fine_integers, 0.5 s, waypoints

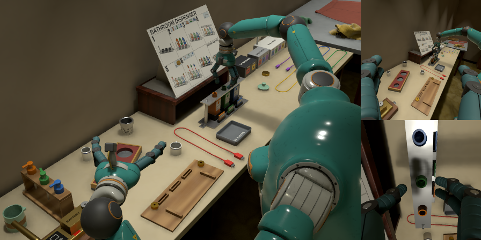R 449 -634 145, 0 0 -100, -97 25 0, 48, tips 0 -33 145, 12 32 146, -12 32 146. L 427 259 422, 28 -96 -7, -96 -29 5, 126, tips 0 75 145, 12 -74 147, -12 -74 147. Base. Camera 50 902 969, 31 -78 -54, -93 -37 0
44888,-63382,14520,19241,-24827,6,4781,0,-3290,14500,1151,3202,14630,-1151,3200,14633,42684,25871,42225,14934,-10591,13417,12610,0,7513,14545,1151,-7409,14652,-1151,-7409,14653,0,0,0

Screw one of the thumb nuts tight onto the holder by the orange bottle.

49860,-55646,18987,24188,-21528,2154,3388,0,-2357,14403,1151,2414,14530,-1151,2389,14532,42716,25872,42200,14939,-10588,13413,12610,0,7516,14544,1151,-7410,14652,-1152,-7410,14652,-21,6,-2
